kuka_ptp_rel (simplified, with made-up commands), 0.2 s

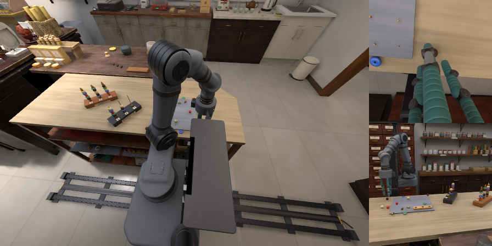R joints 87 46 8 128 -13 51 -108, -113 -347 55, 0 0 -100, -63 -77 0, 42. Torso joints 677. Camera -53 96 661, 6 -59 -81, -100 -10 0

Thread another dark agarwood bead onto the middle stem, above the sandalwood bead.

PTP_REL {A1 0.74, A2 0.33, A3 1.04, A4 0.06, A5 0.51, A6 -1.30, A7 -0.55}
